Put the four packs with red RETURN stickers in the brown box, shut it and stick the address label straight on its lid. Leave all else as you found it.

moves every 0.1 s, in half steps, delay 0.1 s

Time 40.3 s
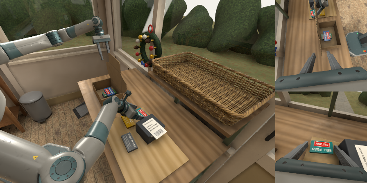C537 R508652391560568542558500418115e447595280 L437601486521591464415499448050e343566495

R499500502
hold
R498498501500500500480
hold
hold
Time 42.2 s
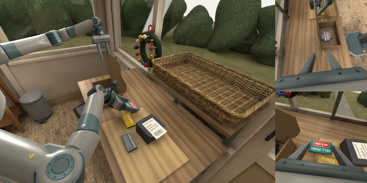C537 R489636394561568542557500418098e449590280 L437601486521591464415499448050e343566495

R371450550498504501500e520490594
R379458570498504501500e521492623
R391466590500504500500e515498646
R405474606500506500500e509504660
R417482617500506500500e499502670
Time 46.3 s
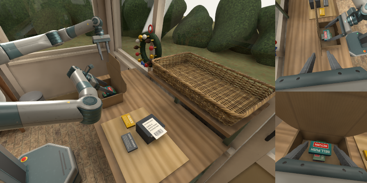C537 R447638441563568537551499414112e445596343 L437601486521591464415499448050e343566495

R513384467492470502500
R518402457490460503494
R520420450489454503500
R522430447487452504495
R520434448487450504500
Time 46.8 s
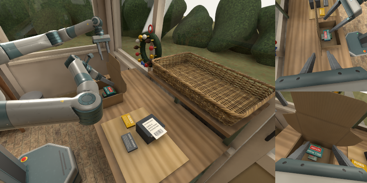C537 R450618434552572547571495429095e452579327 L437601486522591464415499448050e342566495

R520438448487450504494
R520438448487450504500
R519440446487450504494
R522440449487450506500
R523446453487448506494
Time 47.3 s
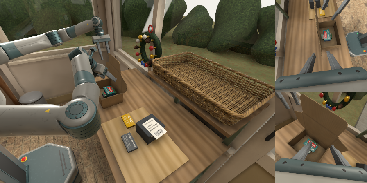C537 R454607425534577553589492454083e454572311 L437601486522591464415499448050e342566495

R527448458487448506500
R528456462487448504494e497472461
R532460467489450503500
R534464473489450503495
R537470478489450503500
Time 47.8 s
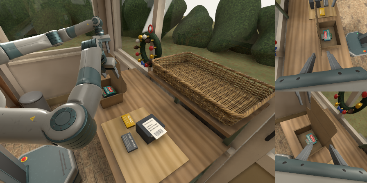C537 R460599417513583554599493488066e453566299 L437601486522591464415499448050e342566495

R541476483487450504494
R545484490486448502500
R547488496486448502494
R551494501486450502500
R552498505486450502496
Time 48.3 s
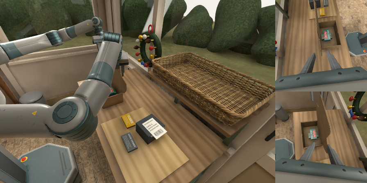C537 R470595415491588546597496526054e453564306 L437601486521591464415500448050e342566495

R549502508489456503500
R542504508490462503500
hold
R513500502498488499500
hold
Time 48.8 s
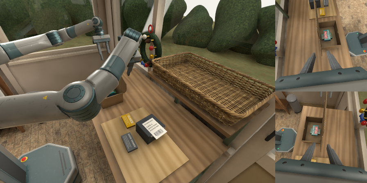C537 R477596416479590538588501547050e453562318 L437601486521591464415499448050e342566495

hold
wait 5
R496498499
hold
hold
hold
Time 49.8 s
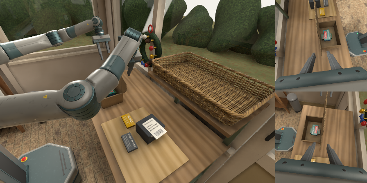C537 R478596416480591537588500547050e453562319 L437601486521591464415499448050e342566495

R496520499500498500493 L497520497499500498493
R496542499500498500486 L497542497499500498486
R496564499 L497564497
R498574499500498500494 L498572499500500500494
R498574499 L498574499
R498566499 L498566499
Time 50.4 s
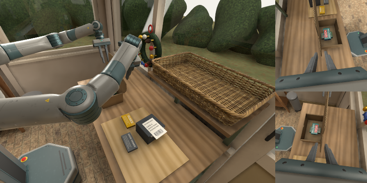C537 R477604416479591537588500548030e453566318 L437609486522591464415500448030e341571496

R498548499 L498548499
hold
L496510499
hold
hold
